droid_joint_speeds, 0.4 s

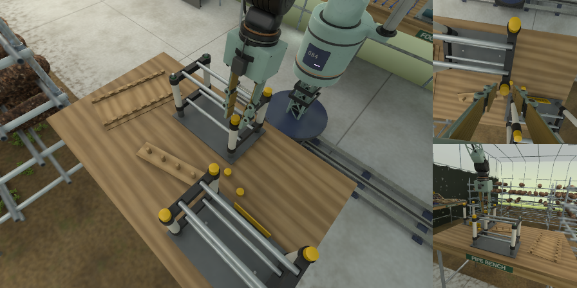R joints -5 37 95 -1 38 5, 892 65 257, 17 0 -98, 0 100 0, 47. Torso joints 150. Camera 1248 312 777, -39 -36 -85, -69 72 1

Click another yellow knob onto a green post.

[0.00, -0.04, -0.02, 0.00, 0.06, 0.01, 0.73, 0.000]
